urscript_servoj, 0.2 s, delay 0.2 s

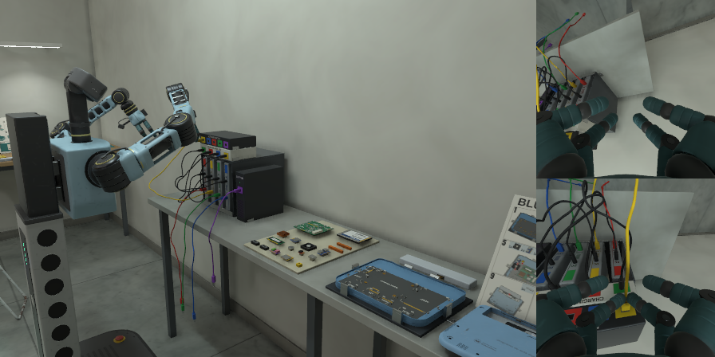R joints 112 -1 -76 65 90 -95 -22, 509 91 1058, 33 16 -93, -3 99 16, 36, tips 19 -26 111, 19 26 111, -19 9 129, -19 -8 127. L joints 140 85 -102 117 104 -91 -75, 433 336 1057, 49 -18 -85, 34 94 0, 37, tips 19 27 111, 19 -26 111, -19 -19 131, -19 18 131. Torso joints 553. Base. Camera -317 -1495 1324, 60 77 -24, 79 -62 -1
servoj([1.9561, -0.0153, -1.3351, 1.1394, 1.5753, -1.6551, -0.3837]) # right
rq_move(172) # right
set_thumb([0.019, -0.026, 0.111]) # right
set_index([0.019, 0.026, 0.111]) # right
set_middle([-0.019, 0.009, 0.129]) # right
set_ring([-0.019, -0.008, 0.127]) # right
servoj([2.4468, 1.4870, -1.7777, 2.0342, 1.8126, -1.5903, -1.3089]) # left
rq_move(171) # left
set_thumb([0.019, 0.027, 0.111]) # left
set_index([0.019, -0.026, 0.111]) # left
set_middle([-0.019, -0.019, 0.131]) # left
set_ring([-0.019, 0.018, 0.131]) # left
set_torso([0.553])
set_base([0.000, 0.000, 0.0000])

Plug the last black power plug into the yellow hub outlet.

servoj([1.9509, -0.0275, -1.3399, 1.0997, 1.5679, -1.6471, -0.4111]) # right
set_index([0.019, 0.027, 0.111]) # right
set_middle([-0.019, -0.010, 0.118]) # right
set_ring([-0.019, 0.010, 0.118]) # right
servoj([2.4440, 1.4838, -1.7800, 2.0299, 1.8116, -1.5873, -1.3109]) # left
rq_move(170) # left
set_index([0.019, -0.027, 0.111]) # left
set_middle([-0.019, -0.018, 0.131]) # left
